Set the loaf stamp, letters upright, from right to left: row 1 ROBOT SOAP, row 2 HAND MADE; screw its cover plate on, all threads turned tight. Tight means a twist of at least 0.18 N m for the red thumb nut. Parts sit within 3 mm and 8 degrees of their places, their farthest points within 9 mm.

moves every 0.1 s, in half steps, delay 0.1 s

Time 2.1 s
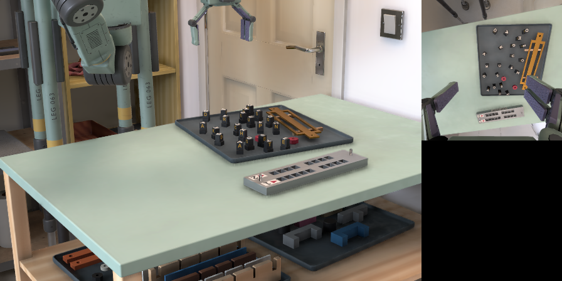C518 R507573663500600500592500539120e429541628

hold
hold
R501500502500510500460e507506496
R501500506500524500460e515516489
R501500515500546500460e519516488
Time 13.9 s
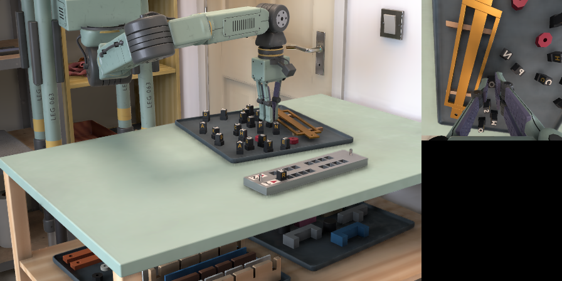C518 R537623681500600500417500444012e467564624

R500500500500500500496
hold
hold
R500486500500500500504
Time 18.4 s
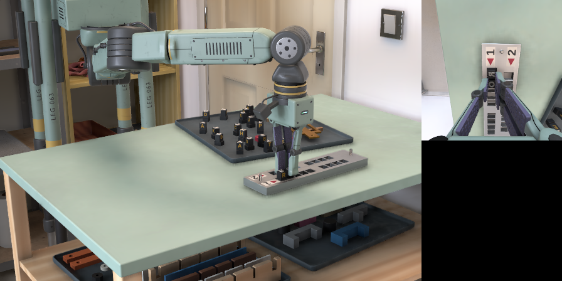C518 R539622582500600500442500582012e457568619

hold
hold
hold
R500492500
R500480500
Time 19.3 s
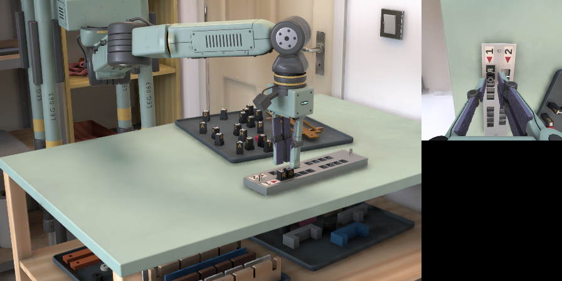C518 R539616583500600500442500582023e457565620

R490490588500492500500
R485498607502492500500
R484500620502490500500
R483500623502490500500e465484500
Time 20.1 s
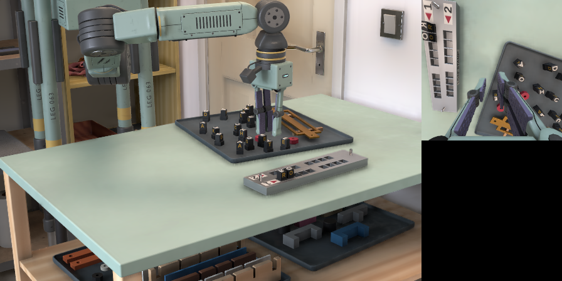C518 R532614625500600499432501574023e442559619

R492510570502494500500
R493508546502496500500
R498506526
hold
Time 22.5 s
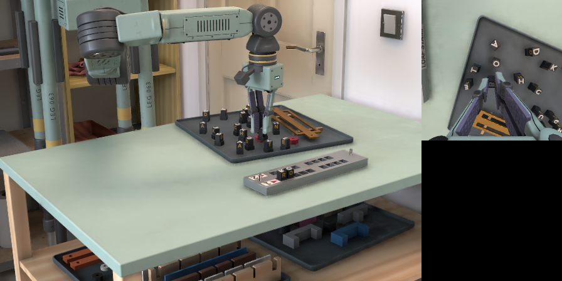C518 R530617642500600500429500570012e442560619

R505466470500458500500
R510486457500436500500
R513496445500418500500
R515500438500406500500
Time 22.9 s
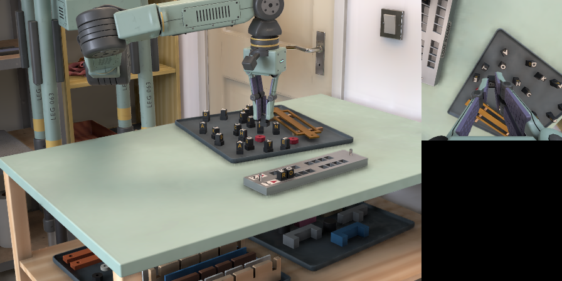C518 R531609636500600501412500547012e443560619

R513502435498402500500
R514502433498400500500
R514500431498398500500
R513500435498402500500e514504501
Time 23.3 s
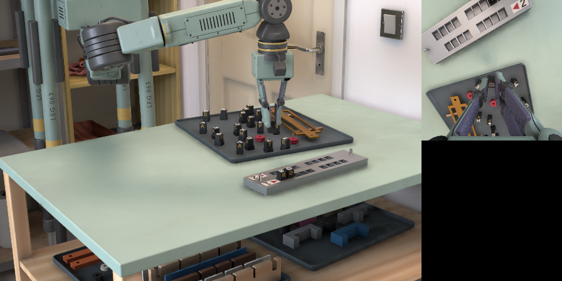C518 R534609622500600501402500479012e446567617

R514500433499398498500e512498503
R515502436499400498500
R515504436498402500500
R514508433498398500500
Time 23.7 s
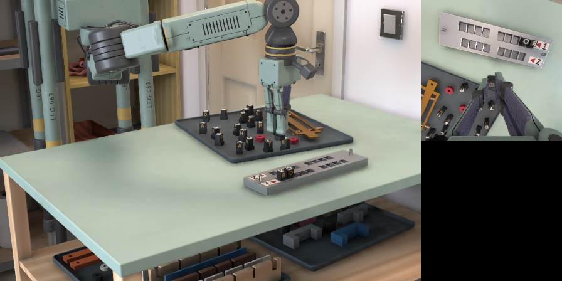C518 R538609607500600501448501415012e451569617

R514508433500400500500
R514510433498402500500
R515510438499406498500
R510508447499418498500
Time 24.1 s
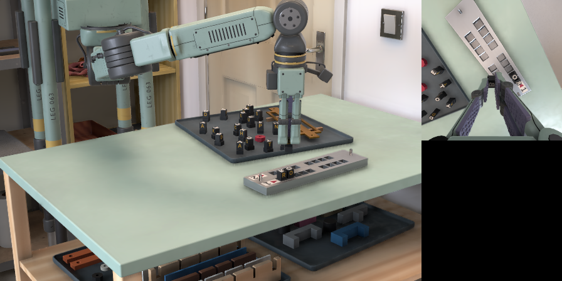C518 R540610595500600501507501400012e456571618

R510506457498434500500
R507504471498452500500
R504504482498470500500
R502502492
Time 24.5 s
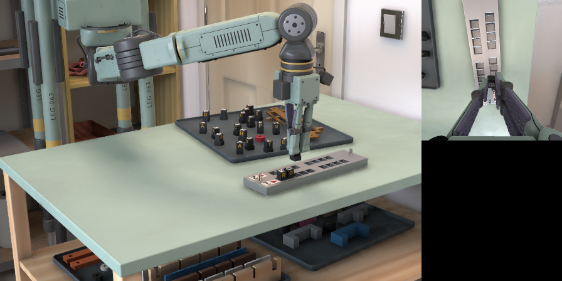C518 R543612586500600501553501415012e462573619

R500500498500496500500
hold
hold
R500512500
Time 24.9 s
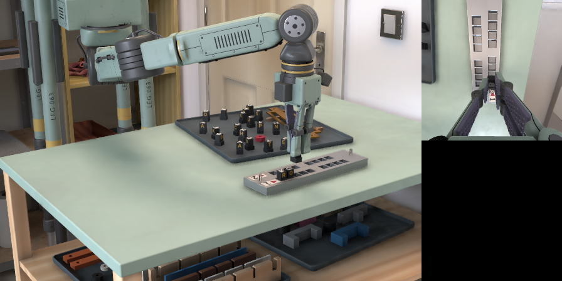C518 R543612585500600500558500418012e462573619

R502524499
R502530499
R500528500
R500524502
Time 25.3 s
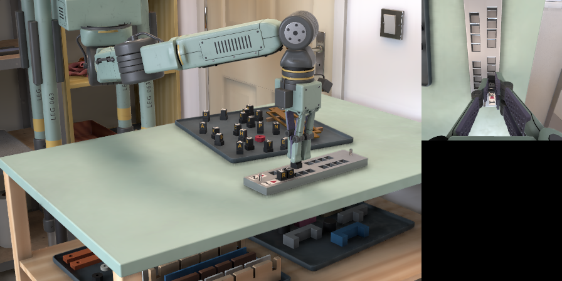C518 R543616584500600500558500418012e462575619

R500520500
R500516500
R500516500
R500512500
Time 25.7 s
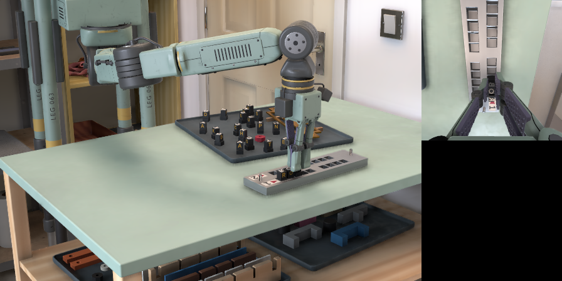C518 R543620585500600500558500418012e461577618

R500508500
hold
hold
R500502500500500500511
hold
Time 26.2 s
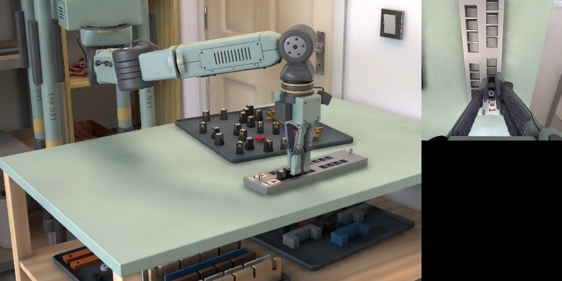C518 R543622585500600500558500418012e460578618

hold
hold
R500492500
R500480500
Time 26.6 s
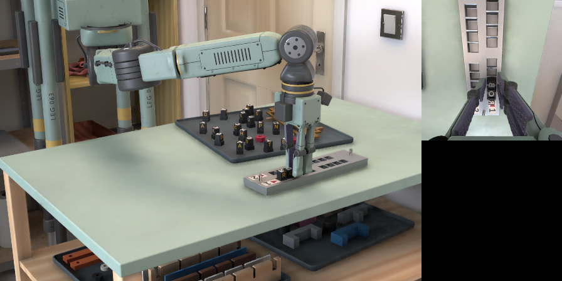C518 R543622585500600500558500418023e460578618

R499466504500496500500
R495456513500490500500
R488460532500476500500
R479476555500458500500e459480492
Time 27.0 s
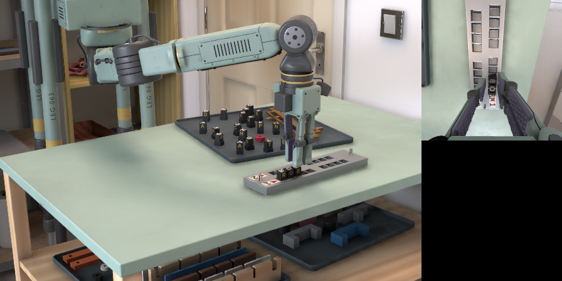C518 R542616586500600500560500420023e460575618

R470490577500440500500e441480490
R461498596502428500500
R459500605502420500500
R457500611502416500500e441482496
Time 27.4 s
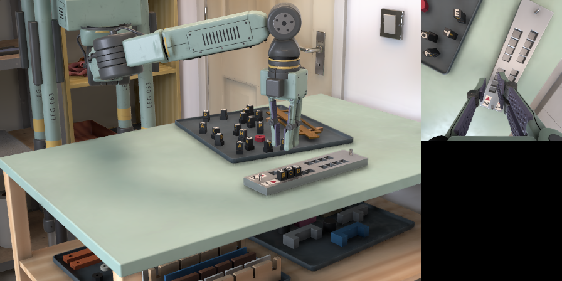C518 R536613600500600500586499449023e449571616

R458504607502418500500e451476501
R459508605501420502500e462498497
R463512596501428502500e475516494
R468512585502436500500e481516495
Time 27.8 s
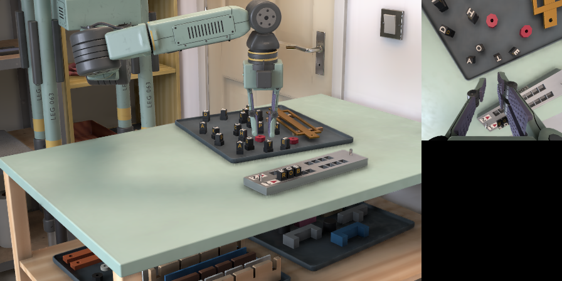C518 R527613623500600499600500506023e439569615

R478510560502454500500
R485508540502470500500
R493506523502484500500
R498502510502492500500
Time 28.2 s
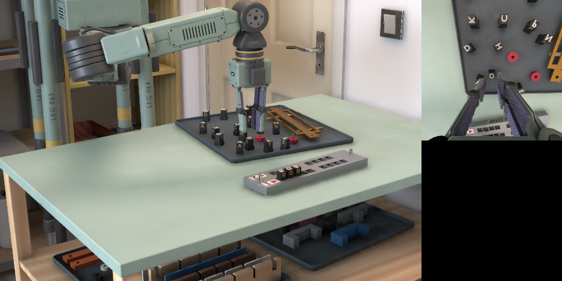C518 R522616636500600499591500540023e435571614

hold
hold
R500518500
R500534500
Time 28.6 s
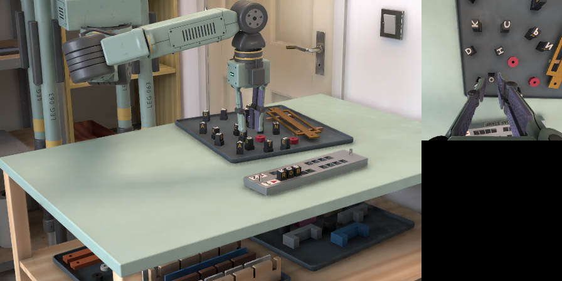C518 R521616637500600500590500544023e435572614

R500536500
R498526500500500500486
R500514500
R500506500
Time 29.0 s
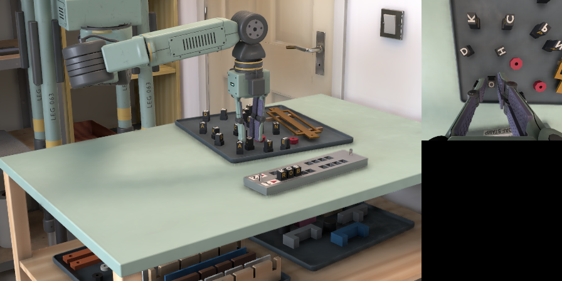C518 R521622637500600500590500544022e435575614

hold
hold
hold
R500502500500500500496
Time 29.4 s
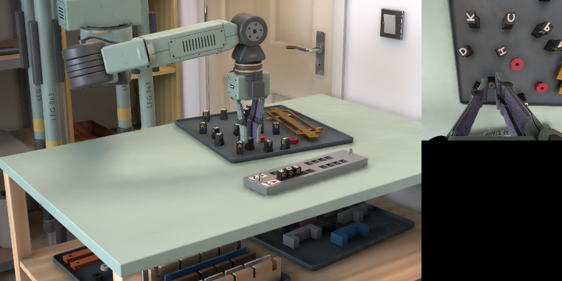C518 R521623637500600500590500544012e435575614

hold
hold
R500486500
R500468500
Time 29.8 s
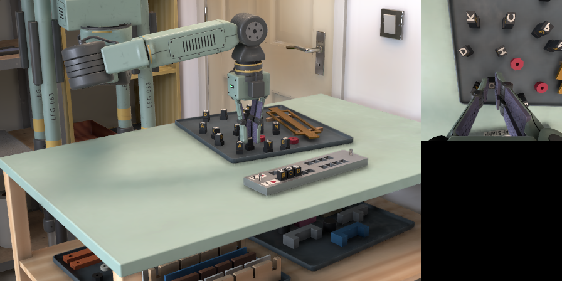C518 R521623637500600500590500544012e435575614

R500446498500502500500
R504436491500508500500
R515446473500522500500
R526468453500538500500
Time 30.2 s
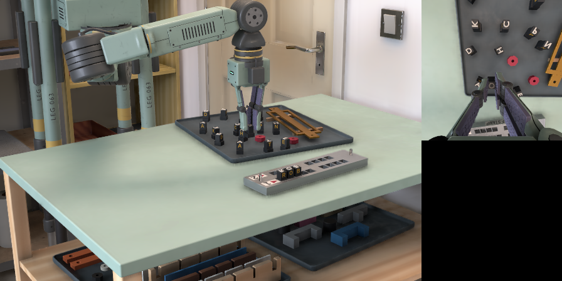C518 R522611636501600500592499540012e436569615

R538486425500560502500
R547496404500578500500
R555500390500588500500
R558502386498590500500
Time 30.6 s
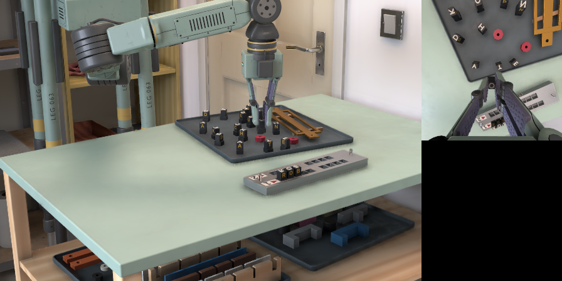C518 R530609620500600501600501495012e444566617

R557506388498590500500
R554510393496586499500
R544512408496574499500
R536514424496562499500
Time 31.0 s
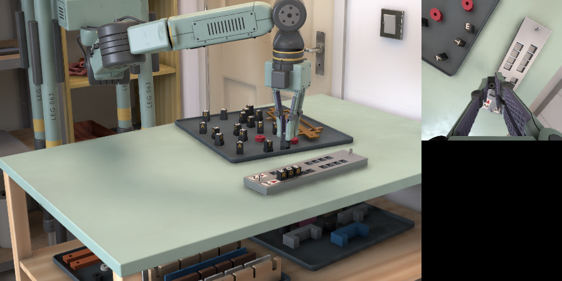C518 R541610600499600502582502443012e455566619

R526512449496544499500
R518508467498526500500
R508504485498510500500
R501502494498504500500
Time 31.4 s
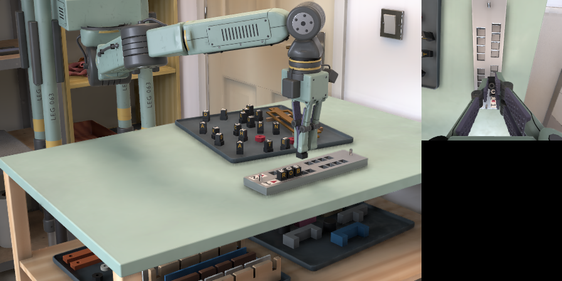C518 R547612588500600501559501419012e465567622

R500502500
hold
hold
hold
R500512498
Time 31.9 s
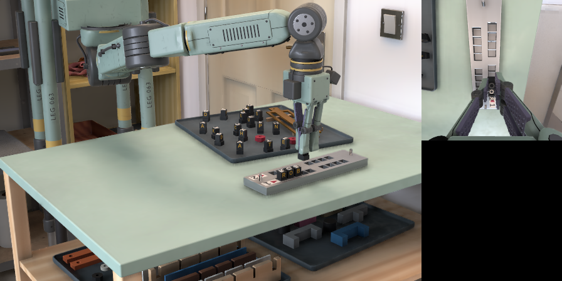C518 R547612588500600500558500418012e465567622

R500526498
R500532498
R500530500
R500524502
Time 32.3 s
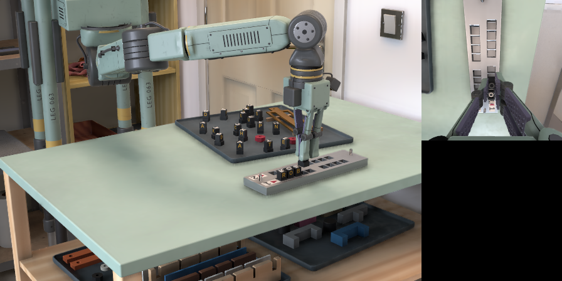C518 R547616588500600500558500418012e465569621

R500518500
R500516500
R500516500
R500516500
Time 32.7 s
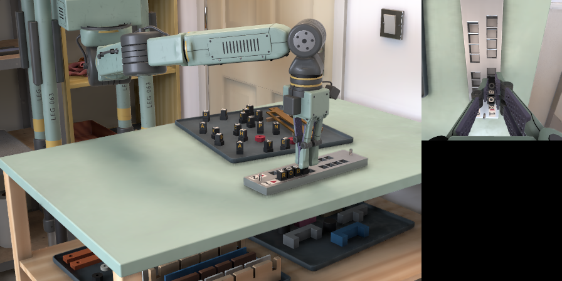C518 R547620588500600500558500418012e464571620

R500506500
hold
hold
R500502500500500500511
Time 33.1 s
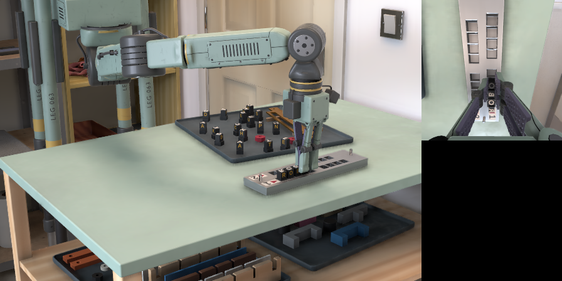C518 R547622588500600500558500418012e464572620

hold
hold
hold
R500492498
